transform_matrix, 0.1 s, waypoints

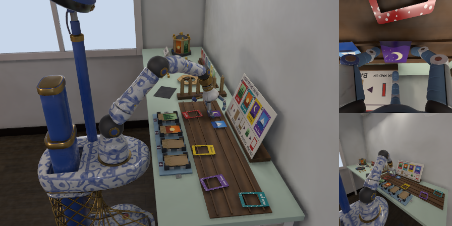R 619 273 32, 33 -1 -95, 50 85 16, 76, tips 0 -46 146, 40 23 146, -40 23 147. Base. Camera 206 -1128 895, 9 85 -52, 99 -11 0
matrix: -0.801 0.502 0.326 0.619 0.527 0.850 -0.014 0.273 -0.284 0.161 -0.945 0.032; gripper: 0.076; thumb: 0.000 -0.046 0.146; index: 0.040 0.023 0.146; middle: -0.040 0.023 0.147
base: 0.000 0.000 0.000

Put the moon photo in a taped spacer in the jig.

matrix: -0.805 0.496 0.325 0.620 0.520 0.854 -0.016 0.273 -0.285 0.156 -0.946 0.032; gripper: 0.055; thumb: 0.000 -0.033 0.146; index: 0.030 0.017 0.146; middle: -0.029 0.017 0.147
